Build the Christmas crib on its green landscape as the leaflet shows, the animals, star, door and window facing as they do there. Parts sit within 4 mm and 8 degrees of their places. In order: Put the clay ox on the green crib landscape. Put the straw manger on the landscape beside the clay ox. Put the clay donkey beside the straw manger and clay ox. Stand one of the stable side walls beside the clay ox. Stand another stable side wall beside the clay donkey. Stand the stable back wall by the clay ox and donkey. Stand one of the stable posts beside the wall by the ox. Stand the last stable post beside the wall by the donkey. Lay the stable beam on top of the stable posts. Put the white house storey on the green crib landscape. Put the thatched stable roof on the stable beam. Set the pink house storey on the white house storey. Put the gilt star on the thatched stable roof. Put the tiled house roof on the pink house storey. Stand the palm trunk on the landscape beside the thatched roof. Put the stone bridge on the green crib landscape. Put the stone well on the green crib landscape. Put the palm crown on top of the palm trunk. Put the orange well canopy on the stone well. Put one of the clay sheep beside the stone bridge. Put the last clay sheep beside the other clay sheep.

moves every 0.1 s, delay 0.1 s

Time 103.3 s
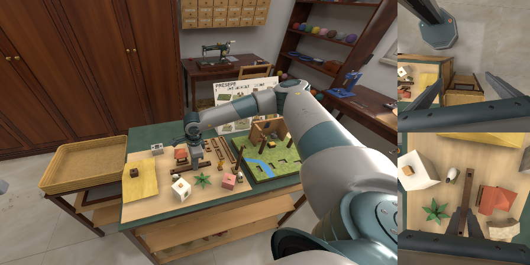C542 R496659366501600500472500596019e577563365 L384577284500600500411500454128e342530213 E473541

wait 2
R501488499
R503476500
R508460501
R515450503
R524445504e527469493 Le500501502
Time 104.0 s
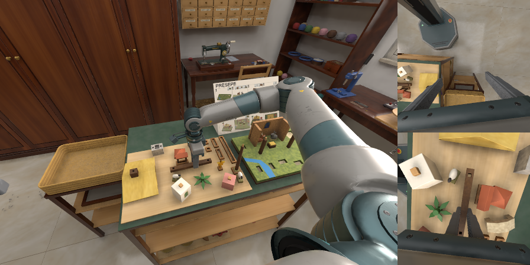C542 R498650366500600500472500596019e581558364 L384577284500600500411500454128e342530213 E473541

R533446507
R541451508
R546456510
R552462511
R555467512
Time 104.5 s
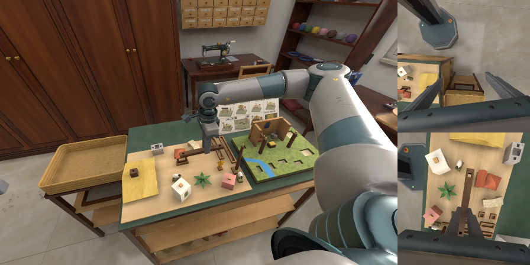C542 R513628370500600500472500596019e599547357 L384577284500600500411500454128e342530213 E473541

R558473512500501499500
R559478513e544495472
R561484513e543497470
R562488513
R563493513500501500500
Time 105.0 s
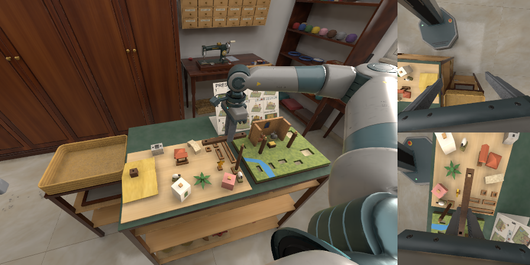C542 R539618376500600500473500596019e620546344 L384577284500600500411500454128e342530213 E473541

R564496513
R564499514
R563500514
R563501514500501499500
R563502513
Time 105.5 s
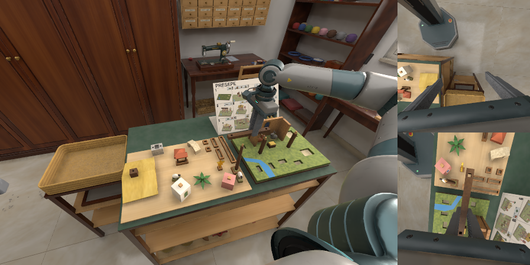C542 R566617382499600500473500596019e635550329 L384577284500600500411500454128e342530214 E473541

R563503513
R563504513
R562506513
R558509512
R546512509
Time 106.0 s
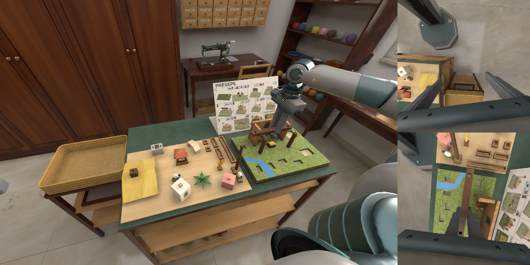C542 R594619389500600499474500597019e643554318 L384577284500600500411500454128e342530214 E473541

R532513506
R517510503
hold
hold
hold
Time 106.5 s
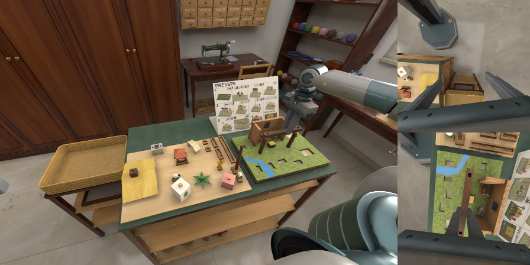C542 R605624391500600500474500597019e644554316 L384577284500600500411500454128e342530214 E473541

hold
hold
R499498498
R498498498
hold
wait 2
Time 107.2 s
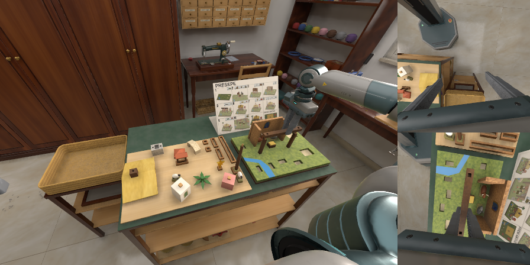C542 R604624391500600500474500597019e644554316 L384577284500600500411500454128e342530214 E473541

hold
R500499499500501500500
R500500499
R499502499
R499503499
R500503499
R500503499
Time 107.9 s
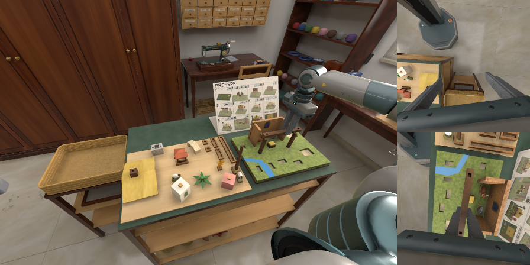C542 R604625391500600500475500597019e644554316 L384577284500600500411500454128e342530214 E473541

R500504498
R500505498
R500506498
R500506499
hold
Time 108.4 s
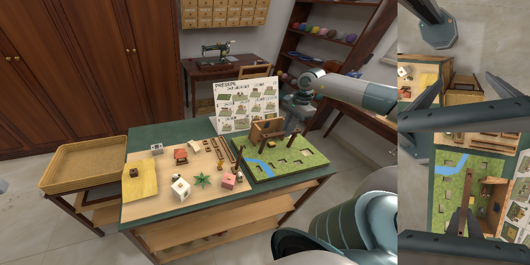C542 R604628391500600500475500597019e644555316 L384577284500600500411500454128e342530214 E473541

hold
hold
R499499499500500500510
R499499499500500500508
hold
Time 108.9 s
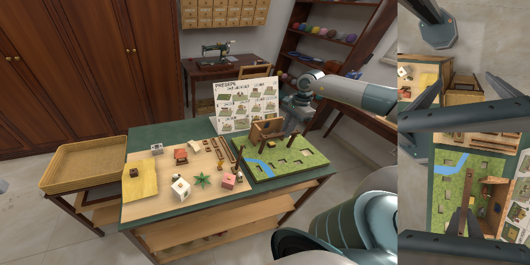C542 R604628391501600500475500597029e644555317 L384577284500600500411500454128e342530214 E473541

R500499499
hold
hold
R499486498
R496474496500501500500
R482464490500504500500
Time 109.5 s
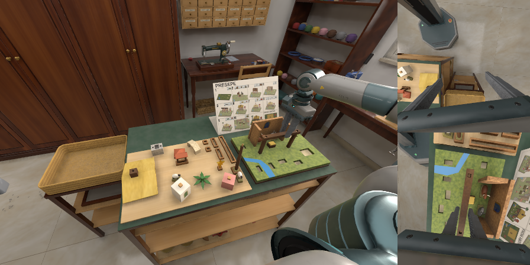C542 R604625391500600500475500597027e644554316 L384577284500600500411500454128e342530214 E473541

R466462482500508500540
R452466476500511500540
R445473473500513500523
R441480471500514500500e487492518
R440485469499514500500e485490520
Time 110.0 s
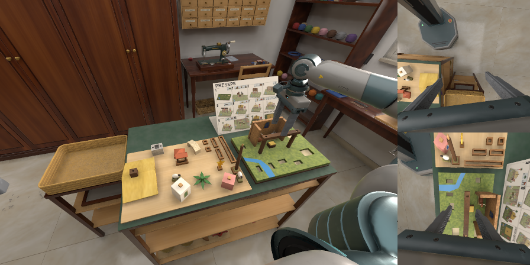C542 R585612382501600501491500600070e642553320 L384577284500600500411500454128e342530214 E473542

R438489469499514500500e482489524
R438492468499514500500e480490527
R438495469500515501500e476489529
R437496468500515501500e472487532
R438498468500515501500e467485534
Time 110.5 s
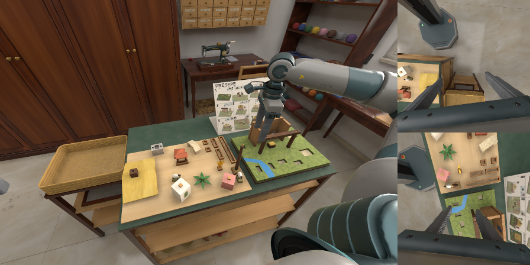C542 R558609369501600501513499599070e633548331 L384577284500600500411500454128e342530214 E473541

R438499468499514501500e461486537
R438500468499514501500e457488538
R437500469499514501500e452487539
R437501469499514501500e448486538
R438503469500515501500
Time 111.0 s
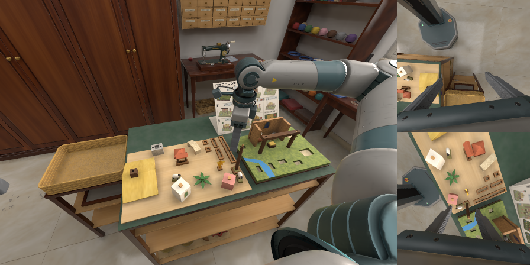C542 R531609356501600500534500594070e614542347 L384577284500600500411500454128e342530214 E473541

R439506469500515501500
R439510469500514501500
R440515469500514501500e433497530
R442521470499514501500e431500526
R444527471500513501500
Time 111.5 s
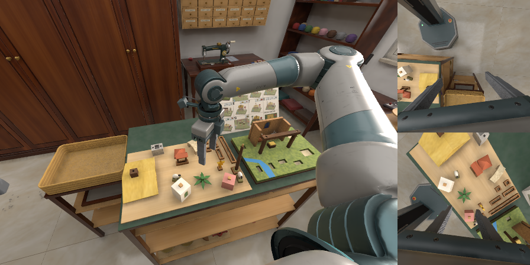C542 R504614343501600500554499584070e586539361 L384577284500600500411500454128e342530214 E473541

R447533473500512501500
R454540476500511501500
R462545481500509501500
R474544487500506501500e465529506
R486537492500504501500e479523503
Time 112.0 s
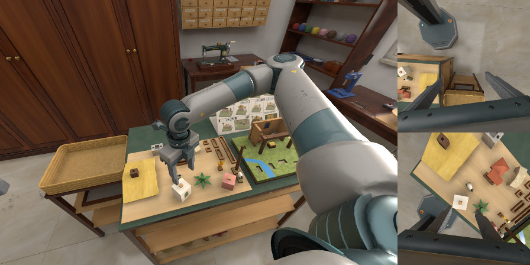C542 R485632333501600500566499575070e560548367 L384577284500600500411500454128e342530213 E473541

R495524497
hold
hold
hold
hold
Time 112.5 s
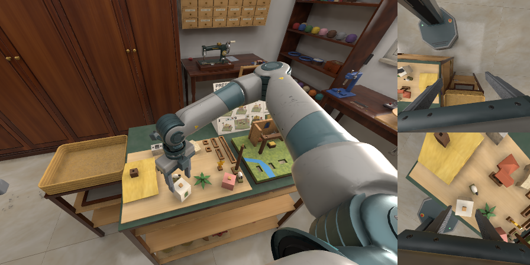C542 R483638332501600500568500574070e558551368 L384577284500600500411500454128e342530213 E473541

hold
hold
R502500500
R503500500
hold
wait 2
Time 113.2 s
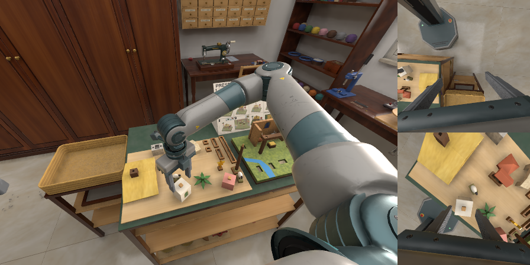C542 R484638333501600500568500574070e559551368 L384577284500600500411500454128e342530213 E473541

R501509499500499500500
R501519499
R501528499
R501530499
R501527500
R501522500
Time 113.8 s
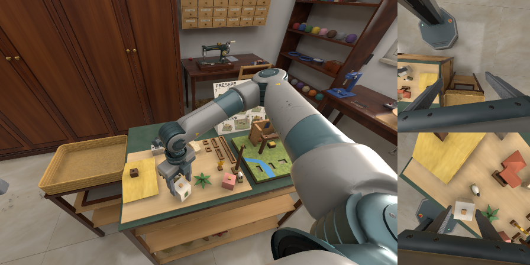C542 R484647332501600499567500574070e558559368 L384577284500600500411500454128e342530213 E473541

hold
R501505499
hold
hold
hold
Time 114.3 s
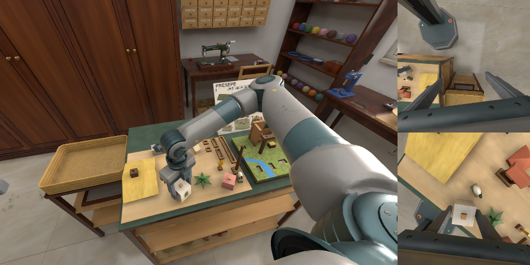C542 R484652332501600500567500574070e557561368 L384577284500600500411500454128e342530213 E473541

R501499500500500501474
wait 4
R501500499
hold
hold
hold
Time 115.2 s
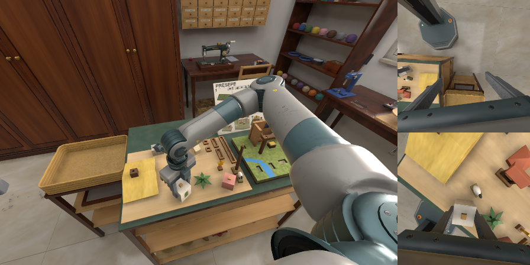C542 R484652333500600500567500574055e558561367 L384577284500600500411500454128e342530213 E473541

R502487500500500500500
R503473501e504479501
R508455504500501500500
R514445507500502500500
R523441512500503500500
R531442516500503500500
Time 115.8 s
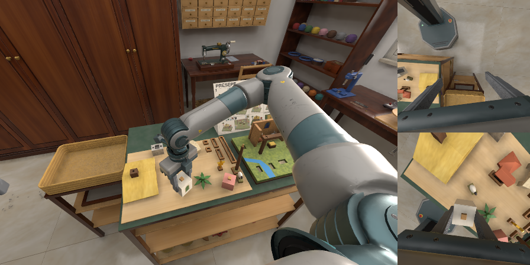C542 R487637334500600500568500573055e565549367 L384577284500600500411500454128e342530213 E473541

R539447521500504499500e551467489
R543451524500504499500e555472485
R547456526500505499500e558477481
R550461527500505499500
R553465529500506499500
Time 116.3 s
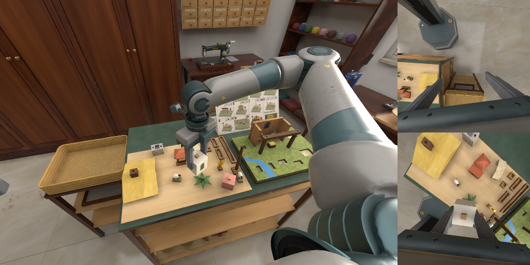C542 R504614344500600500572500569055e590537360 L384577284500600500411500454128e342530213 E473541

R555469531500506499500
R556473532500506500500
R557477532500506500500e551502470
R558481533500506499500
R559484533500506499500
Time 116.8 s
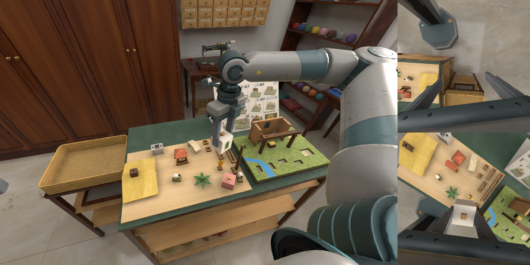C542 R528602358499600499578501562055e614538347 L384577284500600500411500454128e342530213 E473541

R560487533500507499500
R560490534501507499500
R560493534501507499500
R560495534501506499500
R561497534500506499500
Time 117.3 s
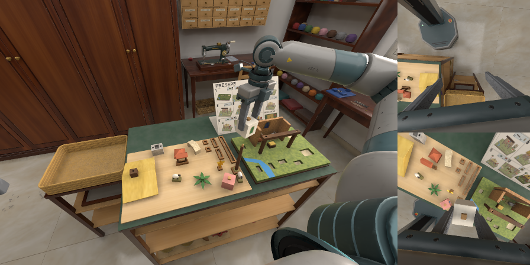C542 R553598373499600499584501554055e630544335 L384577284500600500411500454128e342530214 E473541

R561499535500507499500
R561500535501507499500
R560500534501507499500
R560499534501507499500e508500489
R560499534501507499500e504498495
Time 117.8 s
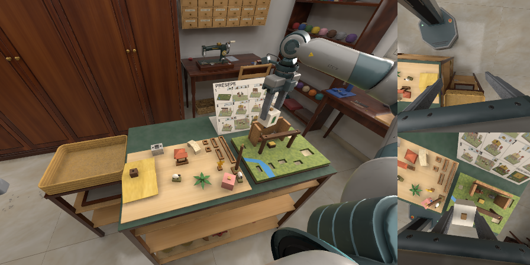C542 R579597389499600499589502546055e636547327 L384577284500600500411500454128e342530213 E473541

R560499535501506499500e501499499
R560501535501506498500
R560505535501506498500
R559511534501507498500
R555521532501506498500
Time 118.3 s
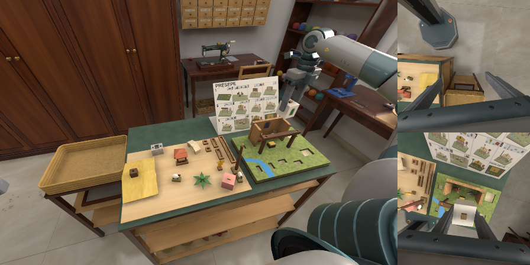C542 R606598404499600498593502537055e636547327 L384577284500600500411500454128e342530214 E473541

R552530530501506498500
R547540527501505498500
R541547524502505499500
R534554520502504499500
R528559516502503499500
